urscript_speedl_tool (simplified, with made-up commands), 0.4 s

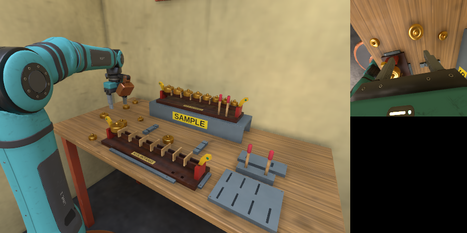R -285 333 888, 1 100 -1, 57 1 82, 76. Base. Camera 479, 1 41 91, 100 -1 0

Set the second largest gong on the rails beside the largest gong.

speedl(in_tool([0.056, 0.055, 0.156, 0.00, 0.00, 0.00]), a=5)
rq_move(79)
set_base([0.000, 0.000, 0.000])
